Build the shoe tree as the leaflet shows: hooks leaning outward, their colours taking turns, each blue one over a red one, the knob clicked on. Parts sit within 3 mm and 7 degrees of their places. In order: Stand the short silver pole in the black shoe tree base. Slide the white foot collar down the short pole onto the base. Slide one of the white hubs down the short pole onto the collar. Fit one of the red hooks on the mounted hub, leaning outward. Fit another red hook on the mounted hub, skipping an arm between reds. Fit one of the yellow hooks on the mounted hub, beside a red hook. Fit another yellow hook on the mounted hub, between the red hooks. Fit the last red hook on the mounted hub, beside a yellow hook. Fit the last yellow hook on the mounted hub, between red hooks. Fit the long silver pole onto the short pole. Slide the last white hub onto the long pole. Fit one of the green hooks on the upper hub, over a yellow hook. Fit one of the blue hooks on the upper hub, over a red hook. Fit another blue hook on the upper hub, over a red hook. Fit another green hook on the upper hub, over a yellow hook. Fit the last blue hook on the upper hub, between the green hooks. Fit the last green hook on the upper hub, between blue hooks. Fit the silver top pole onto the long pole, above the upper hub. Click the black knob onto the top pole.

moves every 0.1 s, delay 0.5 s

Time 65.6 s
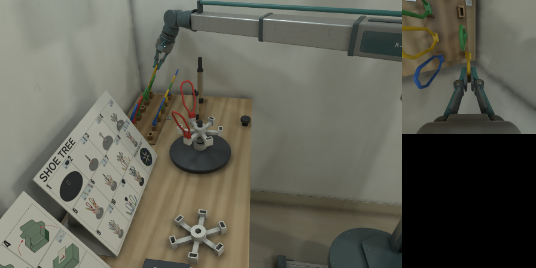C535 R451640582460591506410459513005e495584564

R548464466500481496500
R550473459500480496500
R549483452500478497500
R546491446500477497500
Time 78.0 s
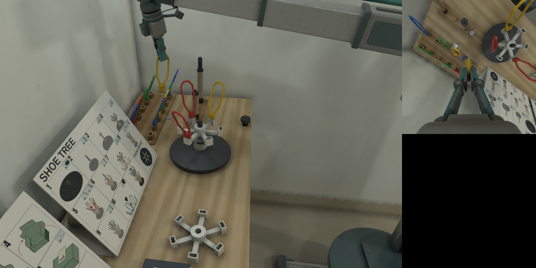C535 R466605510517598511560499420005e481551496

R508525453493468484500
R507524463494476487500
R504520478496486493500
R502515489498493496500
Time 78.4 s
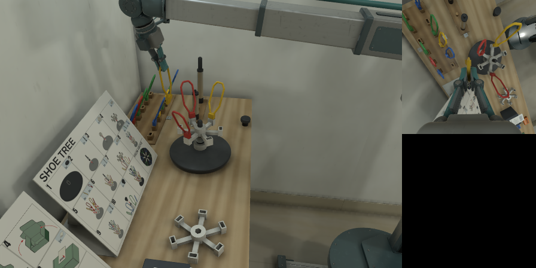C535 R468609494529594518588480458005e476557479

R500509496
R500504499
hold
hold
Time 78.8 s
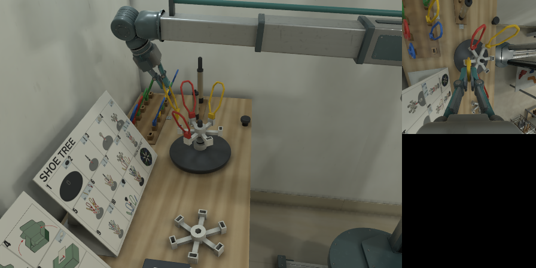C535 R470617480538590522592464488005e473566464

hold
R500501501
R500503501
R500506501
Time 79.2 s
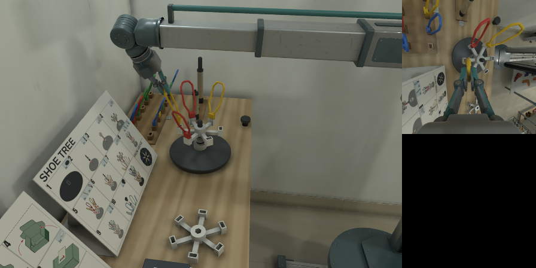C535 R470619479539589522592463491005e473568463

R500508500
R500510500
R500511500
R500511500
R500510500
R500508500
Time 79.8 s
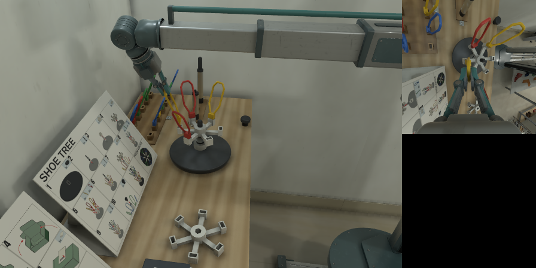C535 R470621480539589522592463490005e473570463

R500507500
hold
hold
hold
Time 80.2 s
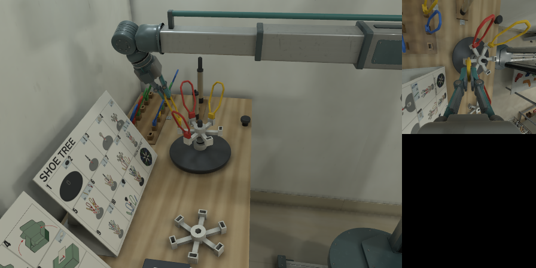C535 R470625480539589522592462490005e473573463

hold
R500500500500500499518
hold
hold
